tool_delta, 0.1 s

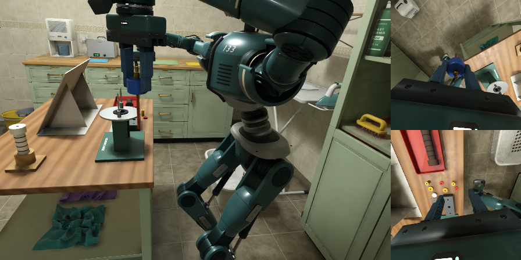R -247 256 1251, 1 100 0, 95 -1 33, 58. L -108 113 473, -1 100 -1, -81 0 59, 39. Base. Camera 469, 2 40 92, 100 -6 0

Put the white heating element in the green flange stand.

R500501500500500500500 L500500499500500500461 B499508558
